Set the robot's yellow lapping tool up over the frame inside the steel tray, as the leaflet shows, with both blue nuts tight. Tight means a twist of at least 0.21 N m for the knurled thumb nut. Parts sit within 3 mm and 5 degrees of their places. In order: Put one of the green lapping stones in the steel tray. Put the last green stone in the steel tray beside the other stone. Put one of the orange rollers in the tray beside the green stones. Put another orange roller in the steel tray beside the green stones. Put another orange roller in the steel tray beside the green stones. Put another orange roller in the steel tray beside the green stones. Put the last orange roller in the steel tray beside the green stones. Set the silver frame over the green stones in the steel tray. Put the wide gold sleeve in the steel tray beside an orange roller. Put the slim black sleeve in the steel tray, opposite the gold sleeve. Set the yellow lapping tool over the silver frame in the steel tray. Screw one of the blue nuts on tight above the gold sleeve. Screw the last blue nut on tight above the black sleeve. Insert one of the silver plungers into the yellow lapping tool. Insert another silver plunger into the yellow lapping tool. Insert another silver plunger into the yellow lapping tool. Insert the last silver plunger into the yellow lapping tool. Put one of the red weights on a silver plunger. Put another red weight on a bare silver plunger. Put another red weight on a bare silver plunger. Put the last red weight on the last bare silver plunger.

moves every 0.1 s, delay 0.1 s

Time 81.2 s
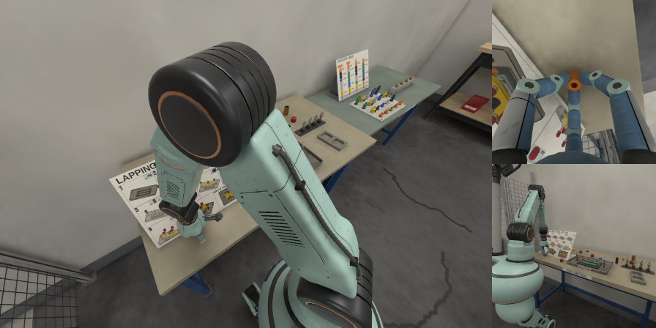C550 R455670308500600500462500407016t500485647i514508647m486508646e491529294

Rm513493493
Ri488492493
hold
hold
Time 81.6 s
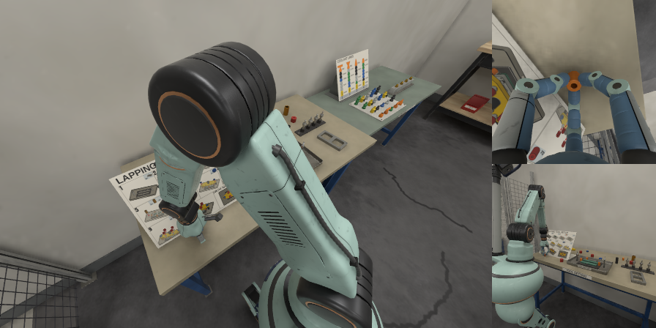C550 R455670308500600500462500407014t500485646i513508646m487508646e491529294

R500492500500501500500
R501482500
R505473503500502500500
R511470507500503499500
